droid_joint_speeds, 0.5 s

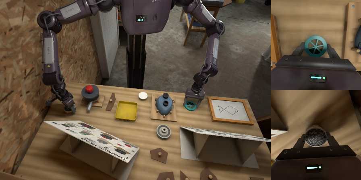R joints 29 78 -66 76 -52 -3 -45, 345 -545 33, 0 -1 -100, -77 -64 0, 71. L joints 25 52 -55 88 -44 -29 -109, 476 262 17, 29 -13 -95, -41 -91 0, 77. Torso joints 899. Base. Camera 950 -258 902, -60 15 -78, 21 98 3

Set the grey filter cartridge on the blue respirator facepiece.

[0.00, 0.00, 0.00, 0.00, 0.00, 0.00, 0.00, 0.48, 0.00, 0.00, 0.00, -0.01, 0.00, 0.01, -0.01, 0.43, 0.000, 0.000, 0.000, 0.000]
